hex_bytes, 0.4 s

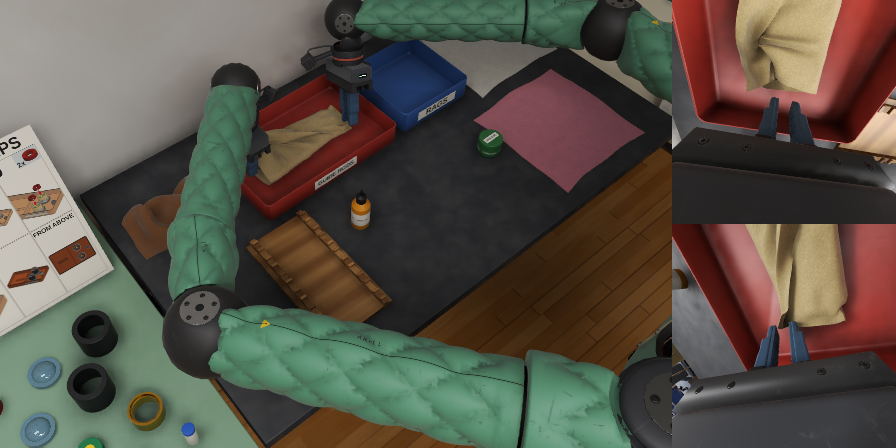R 28 1052 1048, 4 92 -39, -50 35 79, 16. L -176 1047 906, 0 100 0, 63 0 -78, 16. Base. Camera 1091, 0 81 59, 100 0 0

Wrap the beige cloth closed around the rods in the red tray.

79C7C36C068D7C075DDB678580B6D7800800800DA1800800800
